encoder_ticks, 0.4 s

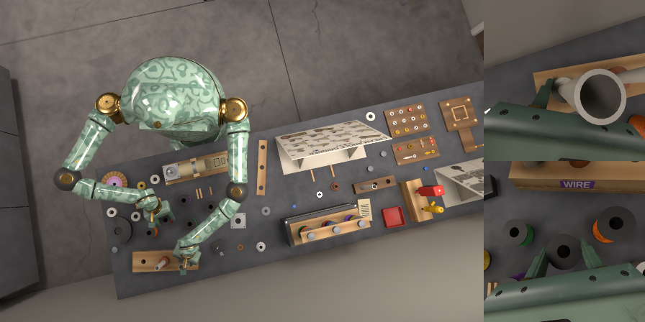R joints 112 28 -119 112 71 -61 -85, 543 -68 37, 49 21 -84, 39 -92 -1, 57. L joints 96 9 -95 56 89 -65 -129, 722 38 53, 50 -18 -85, -33 -94 0, 44. Torso joints 258. Base. Camera 420 274 1405, -12 0 -99, -3 100 1
3322,2365,697,3326,2858,1354,1078,57,3142,2153,972,2682,3064,1314,584,44,258,0,0,2048

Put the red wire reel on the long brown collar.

3415,2360,715,3304,2970,1343,1042,47,3146,2169,972,2712,3061,1311,601,61,258,0,0,2048
